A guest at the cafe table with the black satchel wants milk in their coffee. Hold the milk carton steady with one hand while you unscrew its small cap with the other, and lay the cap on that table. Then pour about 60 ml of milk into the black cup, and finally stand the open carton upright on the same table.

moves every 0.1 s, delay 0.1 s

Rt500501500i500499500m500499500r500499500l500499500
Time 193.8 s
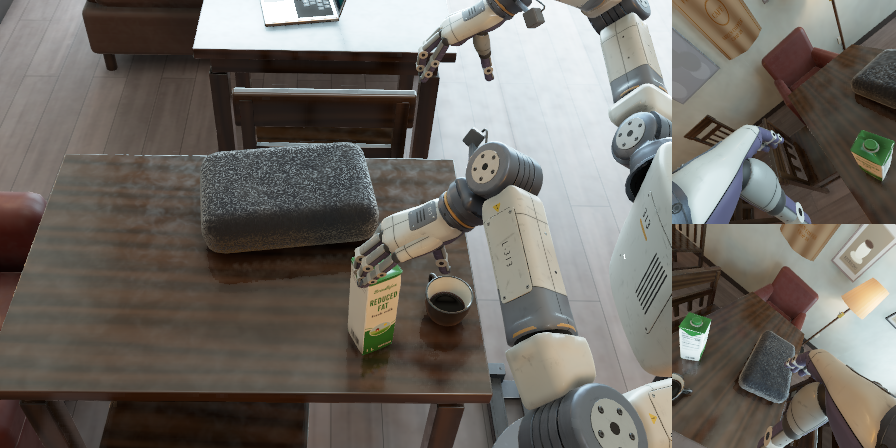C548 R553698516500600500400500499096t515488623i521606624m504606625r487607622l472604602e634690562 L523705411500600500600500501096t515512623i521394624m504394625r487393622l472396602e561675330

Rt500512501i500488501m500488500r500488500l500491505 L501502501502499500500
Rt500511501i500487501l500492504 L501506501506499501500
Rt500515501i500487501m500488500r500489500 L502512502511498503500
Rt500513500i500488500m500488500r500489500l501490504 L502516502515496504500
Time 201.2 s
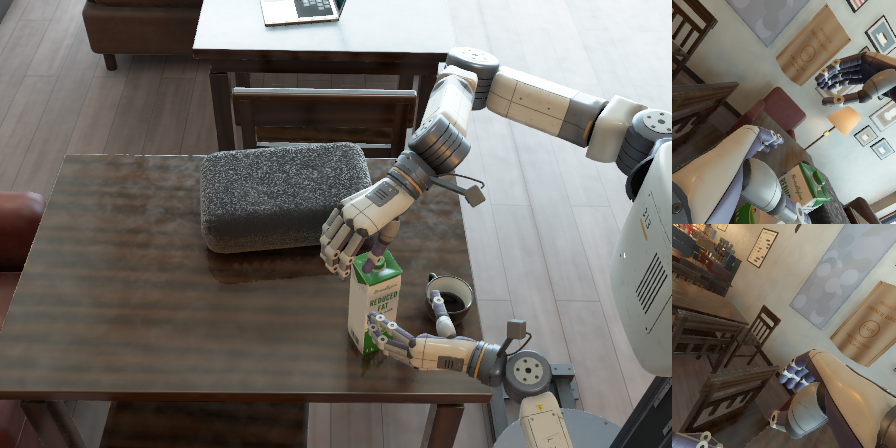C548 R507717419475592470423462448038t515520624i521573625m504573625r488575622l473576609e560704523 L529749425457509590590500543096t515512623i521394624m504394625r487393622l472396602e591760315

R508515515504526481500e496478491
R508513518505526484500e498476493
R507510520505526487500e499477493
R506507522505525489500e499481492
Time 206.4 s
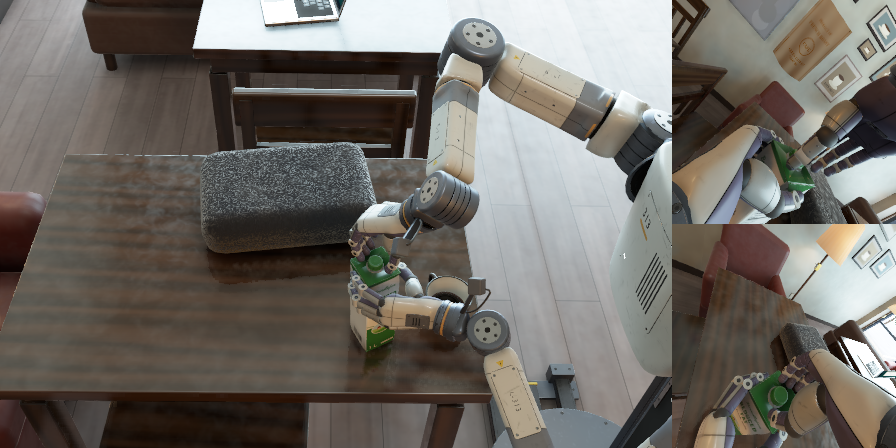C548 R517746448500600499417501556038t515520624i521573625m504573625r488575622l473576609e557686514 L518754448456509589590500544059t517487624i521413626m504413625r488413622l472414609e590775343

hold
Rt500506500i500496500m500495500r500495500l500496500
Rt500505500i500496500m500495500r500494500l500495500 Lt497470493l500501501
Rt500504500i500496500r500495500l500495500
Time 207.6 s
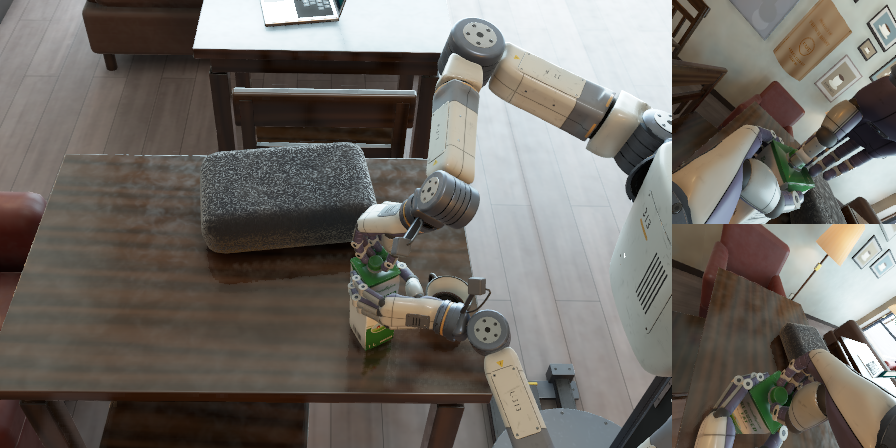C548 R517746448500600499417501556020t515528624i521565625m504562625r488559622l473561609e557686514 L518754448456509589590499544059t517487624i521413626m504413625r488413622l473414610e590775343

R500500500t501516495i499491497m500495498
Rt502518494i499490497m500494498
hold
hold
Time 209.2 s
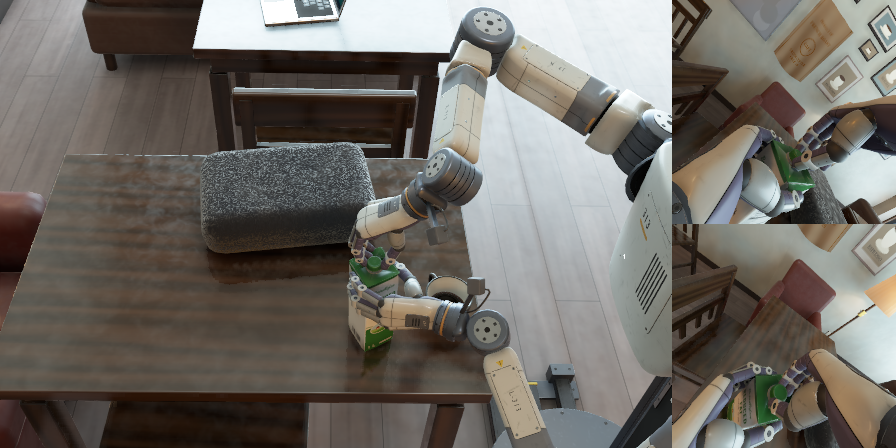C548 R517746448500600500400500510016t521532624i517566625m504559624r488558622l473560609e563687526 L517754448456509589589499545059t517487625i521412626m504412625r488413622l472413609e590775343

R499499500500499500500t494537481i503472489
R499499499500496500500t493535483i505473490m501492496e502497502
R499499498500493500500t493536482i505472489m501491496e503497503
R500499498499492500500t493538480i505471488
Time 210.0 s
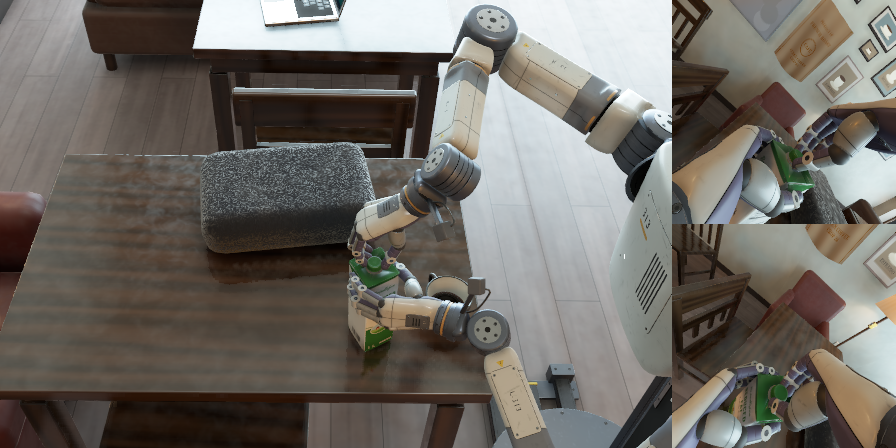C548 R517746448500600500400500498015t521532624i515566625m502559624r488558622l473560609e565687528 L517754448455509589589499545059t516487625i521412626m504412625r488413622l472413609e590775343

Rt490538480i505470487
hold
R500499498500496500500
R500499498500493500500i501471488
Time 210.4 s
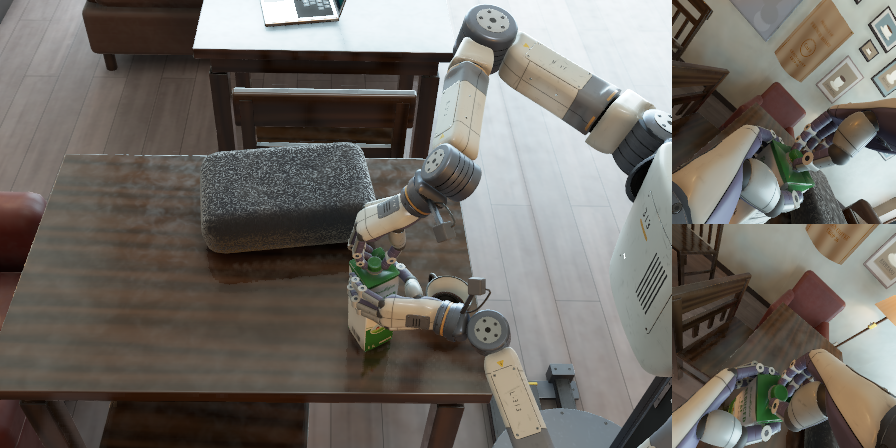C548 R517746447500600500400500498015t520532624i520566626m502559624r488558622l473560609e565687528 L517754447455509589589499545059t516487625i521412626m504412625r488413622l472413609e590775343

R500499498499492499500i499472489
R500499498499492499500i501471488
Ri505469487
R500499498
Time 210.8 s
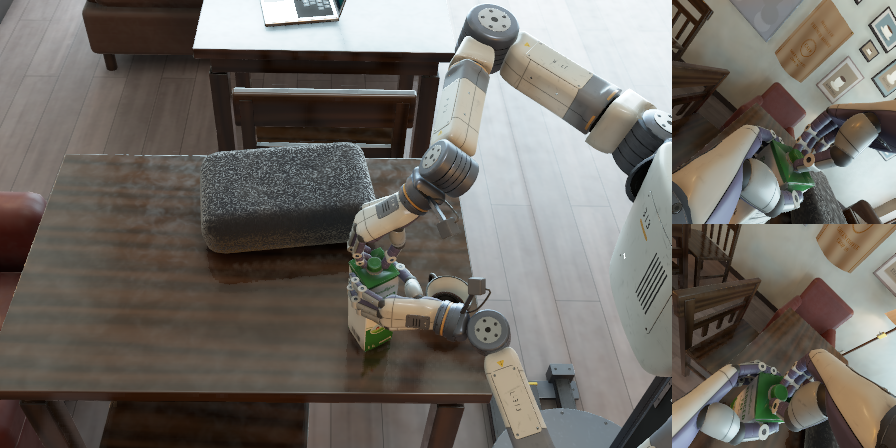C548 R517746447500600500401500488015t520532624i516567625m502559624r488558622l473560609e566688530 L517754447455509589589499545059t516486625i521412626m504412625r488413622l472413609e590775343

Ri502470487 Lt493471493i501516500
Ri499471488
R500499498500498500500
R500499498500495500500i498473489
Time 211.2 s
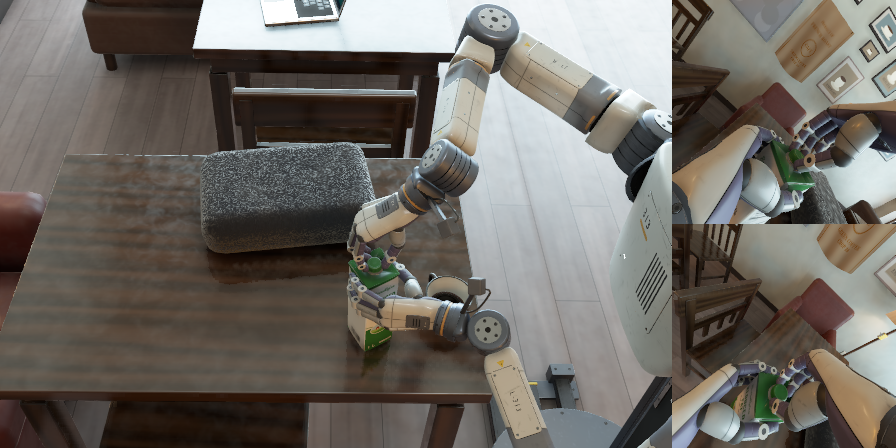C548 R517746447500600500401500488014t520533624i527564625m502559624r488558622l473560609e566688530 L517754447455509589589499546059t516486625i521412626m504412625r488413622l472413609e590775344

R500499498500493500500i490486494m503488494
R499499498499492500500t502536480i488484493m503489495
R499499498499492500500
Ri495479491m503483493
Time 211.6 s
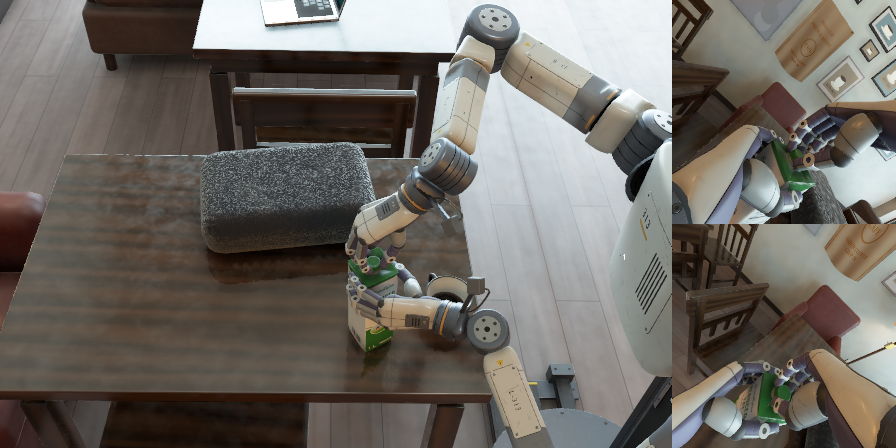C548 R517746447500600500402500479014t518536623i523562625m501566626r488558622l473560609e567689531 L517754448455509589589499545060t515486625i521412626m504412625r488413622l473413609e590775344

hold
L502500500500501501500
hold
R500500500500500500500
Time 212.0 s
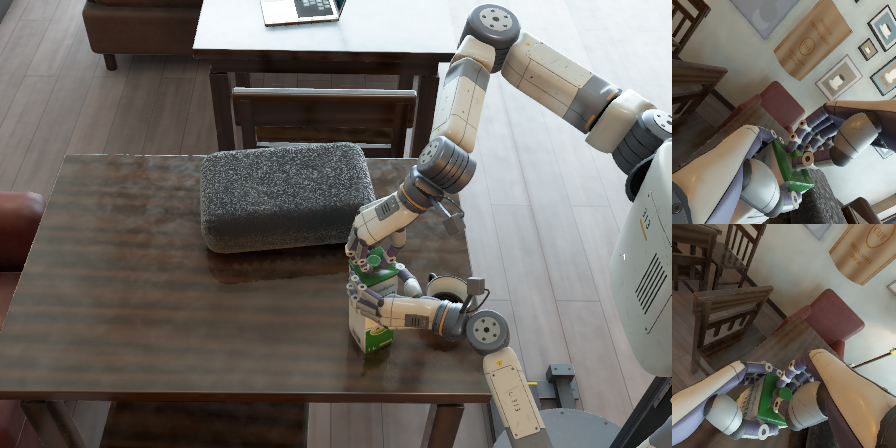C548 R517746446500600500403500477013t518536623i521562625m501566627r488558622l473560609e567689532 L517754448456509589590499544059t514486625i521412626m504412625r488412622l473413609e589775343

Rt501535481 Lt496472493l499502500
hold
Rt498522487i500483493m503485494r500497500l500497500 Lt499469493i500513499m501509499
Ri501480492l500496500
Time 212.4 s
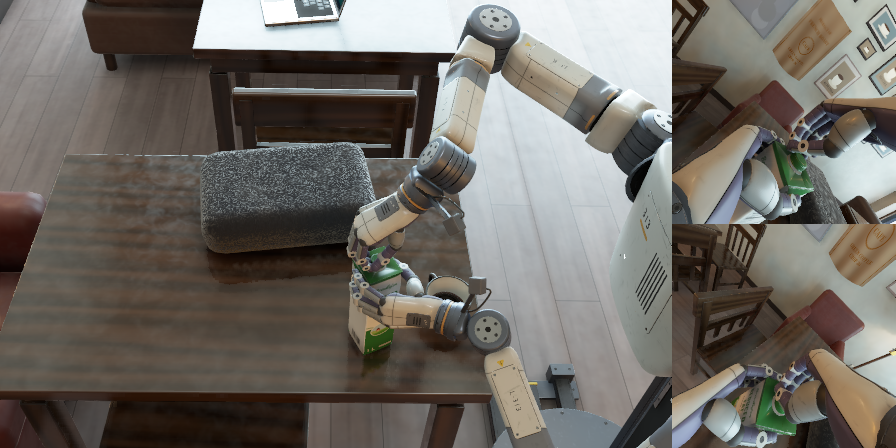C548 R517746446499600500403499476000t523552617i519558623m503559625r488558622l473560609e567689532 L518754449457509590590499543060t512489624i522415626m504414625r488414622l472413609e590775344

Rm501488495r500497500 L498501498t501468494i499510499m500507499l499500500
Rt498520488i499478491m500488495r500497500l500497500
Rt498519488i495479491 Lt502467494
Rt496511493i495484494m501493497r500502500l499502500
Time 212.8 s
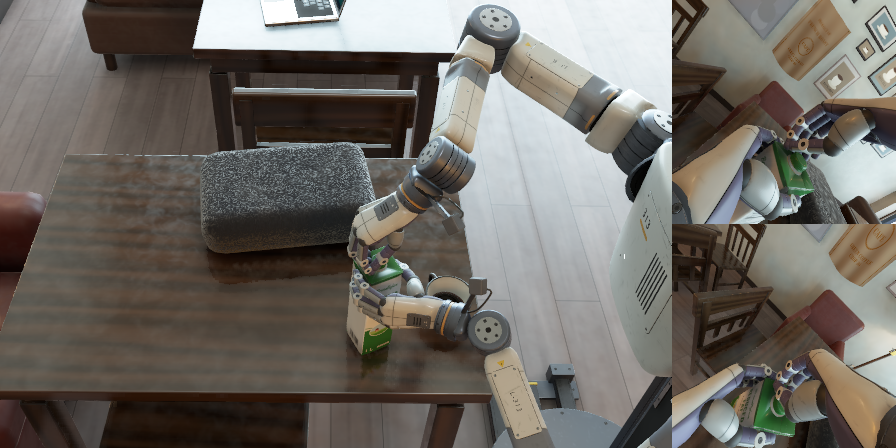C548 R517746446499600500403499476000t523553617i526558625m503557625r487554622l473556609e567689532 L518754448457509590590500543060t512489624i522415626m505414625r488414622l472413609e590775343

Rt493490502i496498499m500504499r500509500l499510501 Lt504467494
Rt492471505i495513501m500513500r500518500l500515500
Rt492467506i498515502m500515501r500514500l499514500
Rt491464506m501512501r500510500l500510499 Lt505467493
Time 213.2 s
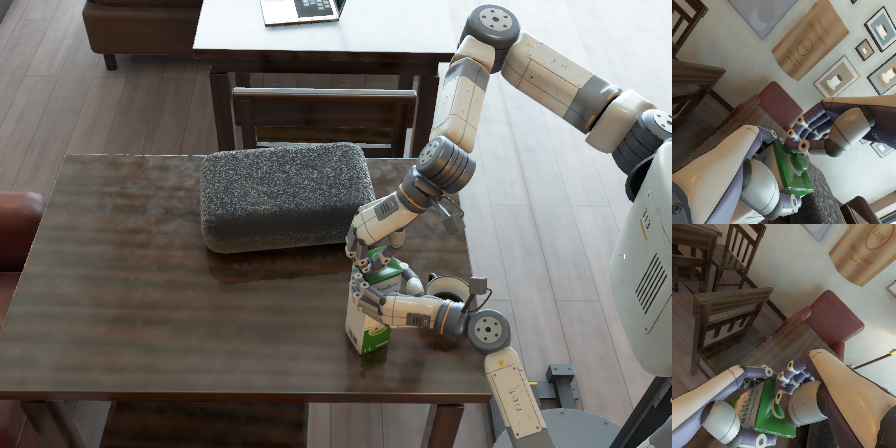C548 R517745446499600499403499476004t522545618i522564625m503564624r487566622l472567610e567689532 L518754449457509590590501543060t512490624i522415626m505414625r488414622l472413609e590775344

Rt490469505i499506501l501505499
Rt495486502m501501500 Li499513500m500509499r500504499l500502501
Rt500502501i499500499 Lt504470494i499514500
R500499503500506500500t502509500i500499499
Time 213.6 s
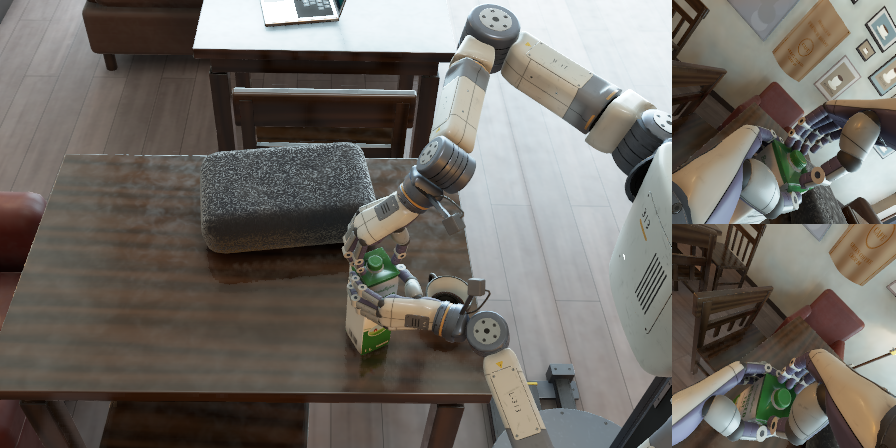C548 R517746446500600500403500476046t512511624i521573627m504572625r487572622l473574609e568689532 L518754448456509589590501544060t514487624i521412626m505412625r488412621l471412609e590775343

R498497506500515500500
R498497504500527499500 Lm500510499r500506500
R499499501500539499500t501502500e481489472
R500500499501545500500t501502501i500499500
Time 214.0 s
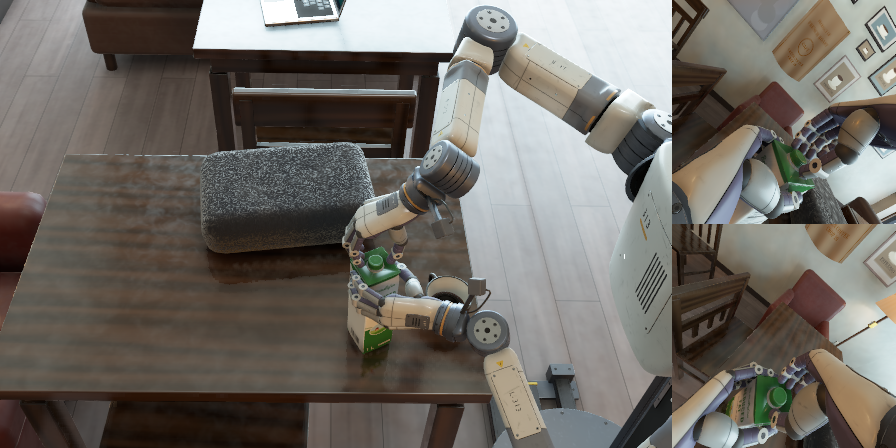C548 R517745448501600499400501506036t514520624i521572626m504572625r487572622l473574609e565688529 L518754448456509590590500544060t515487624i521412626m505412625r488413621l471413609e590775343

R500500499501546500500
R500500500501532500500
hold
R500500501500503500500
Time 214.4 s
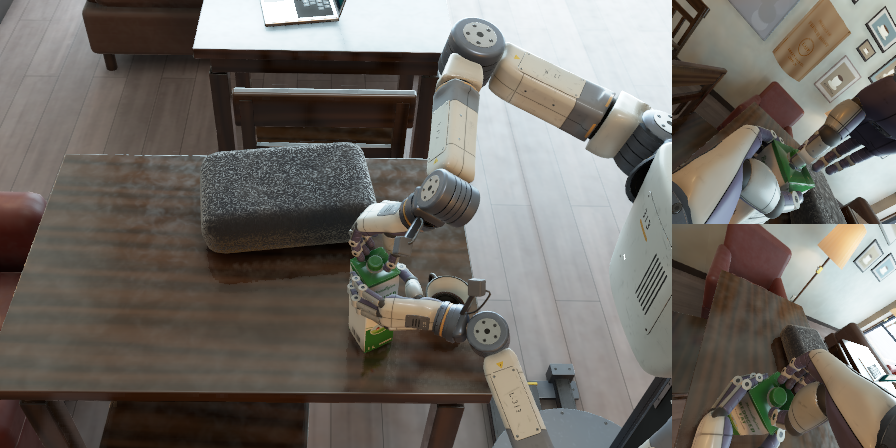C548 R517745448500600500417500556034t515522625i521571626m504572625r487572622l473574609e557686515 L518754448456508590590500544060t516487624i521412626m505413625r488413621l471413609e590775343

Li499515500r500505500l502501500
hold
hold
hold
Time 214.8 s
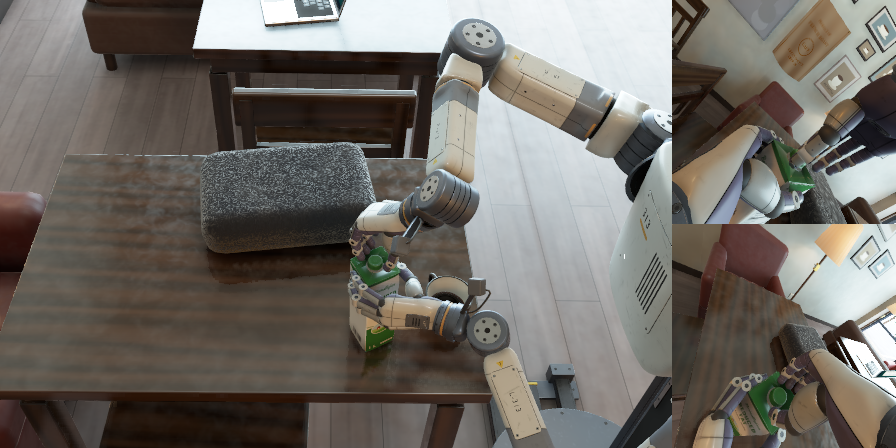C548 R517745448500600500418500557034t515522625i521571626m504572625r487572622l473574609e557686514 L518754448456509590590500544060t517487624i521412626m504413625r488413621l473414609e590775343

R501502500
R503503499t500506500i500493500m500495500r500494500l500495500
hold
Rt500506500i500492500m500495500r500494500l500495500
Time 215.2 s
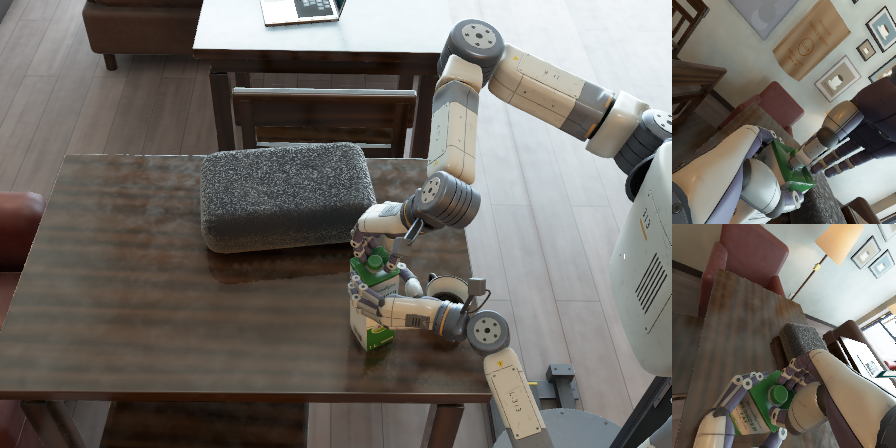C548 R517746448500600500418500557029t515525625i521568626m504569625r487569622l473572609e557686514 L518754448456509590590500544060t517487624i521412626m504413625r488413621l473414609e590775343

Rt500505500i500498499m500495500r500494499l500495500
Rt500505500m500495500r500494500
Rt500500499m500495500r500494500l500496500
Rt500502499i499497499m499500500l500494500 Lt500470494i500516499l499500500
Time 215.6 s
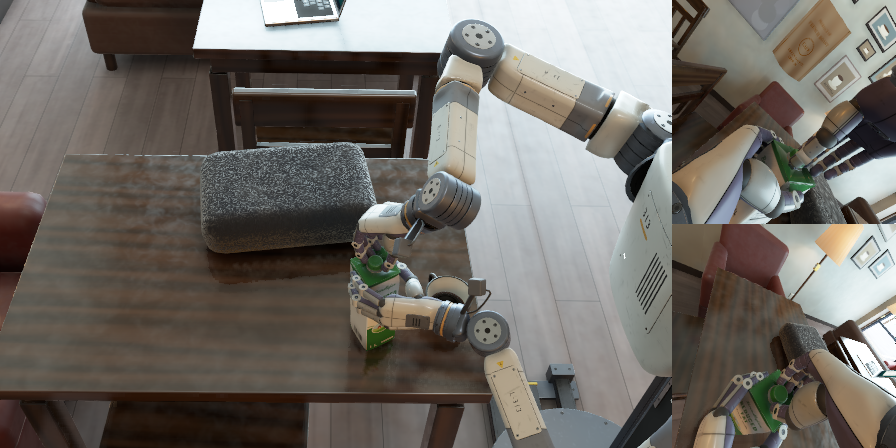C548 R517746448500600500418500557022t515529625i522567626m504564626r487562622l473566609e557686514 L518754448456508590590500544060t517487624i521412626m504413625r488414621l473414609e590775343

Rt501513496i499491498m500497498
Rt502524492i499486496m500495497
Rt503530489i499483495m500492497 Lt499470493i500515499l500502500
hold
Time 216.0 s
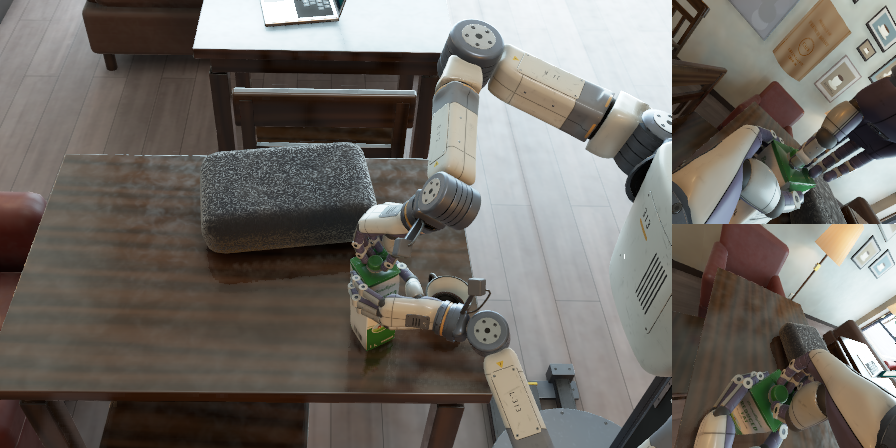C548 R518746448500600500418500557019t515531624i521567626m504563625r487559622l473561609e557686514 L518754448456509590590500544060t517487625i521413626m504413625r488414621l472414609e590775343

Rt503527489i499482494
Rm501493497
Rt502526490 Ll500499500
hold
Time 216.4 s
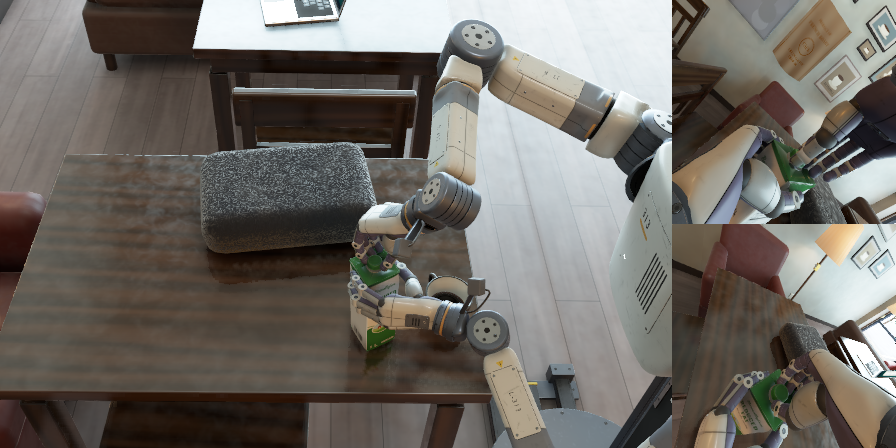C548 R518746448500600500418500557018t515532624i521567626m503563625r487559622l473560609e557686514 L518754448456509590590500544059t517487624i521412626m504413625r488414621l472415609e590775343

R500500500500499500500t503531487i499479493m501491497
R500500500500494500500t505540479i499474490m501488495 Lt498471494l500502500
R500500500500488500500t505541478i498473489
R500499501500484500500t505542478i497472489m501487495r500499500l500499500e508497513
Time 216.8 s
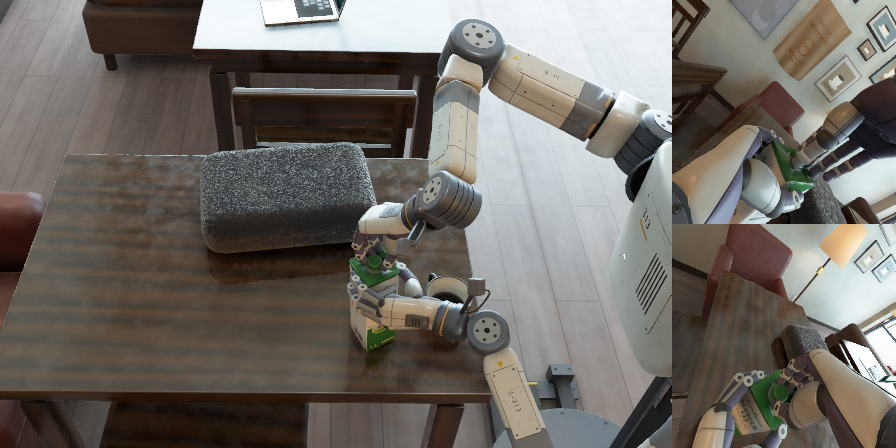C548 R518746448500600500414500552017t516533624i523567626m504562625r487559622l473560609e557686515 L518754448456509589590500544059t517487624i521412626m504413625r488414621l472415609e590775343

R499499501500482500500t503541478i498471489 Ll500499500
R500499500500482500500m501487494
R500499500500481500500t501542477i505470488
R499499500500481500500
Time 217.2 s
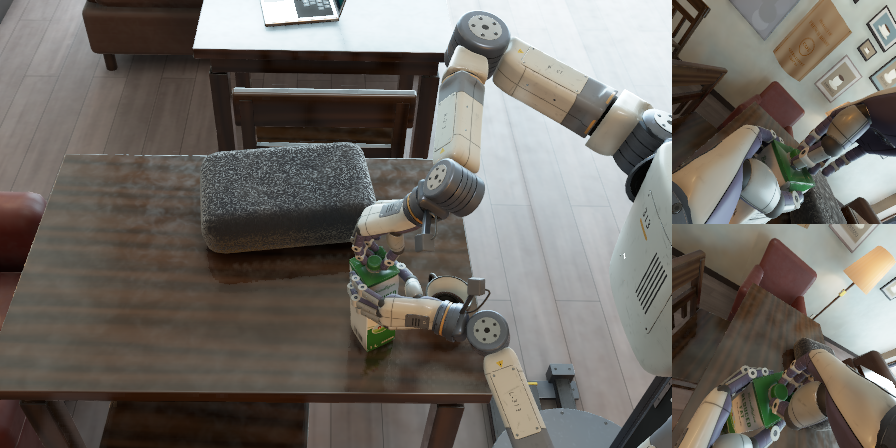C548 R518746448500600500404500528016t519533624i519568626m503561625r487558622l473560609e560686521 L518754448456509589590500544059t517487624i521412626m504413625r488414621l472414609e590775343

R499499499499483500500t499540478m501490495 Ll500501501
R500499499499489500500
R500499499
Rt495540478i501468487m501491496
